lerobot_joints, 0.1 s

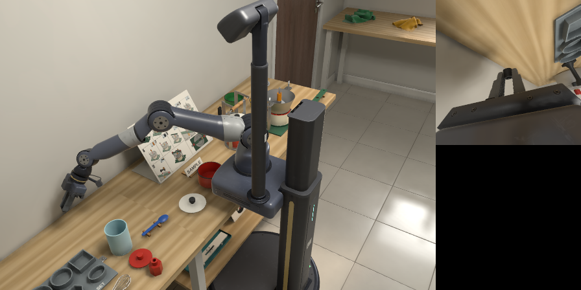R joints -43 76 35 30 37 132, 578 582 123, 20 61 -77, -95 32 0, 18. Torso joints 571. Base. Camera -600 1089 1182, 49 -64 -59, -81 -58 -5
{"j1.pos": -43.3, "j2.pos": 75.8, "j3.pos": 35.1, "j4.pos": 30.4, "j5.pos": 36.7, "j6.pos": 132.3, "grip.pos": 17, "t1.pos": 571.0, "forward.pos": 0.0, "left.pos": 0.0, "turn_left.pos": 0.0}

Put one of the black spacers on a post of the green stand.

{"j1.pos": -43.3, "j2.pos": 73.9, "j3.pos": 35.6, "j4.pos": 29.5, "j5.pos": 37.8, "j6.pos": 133.5, "grip.pos": 0, "t1.pos": 570.9, "forward.pos": 0.0, "left.pos": 0.0, "turn_left.pos": 0.0}
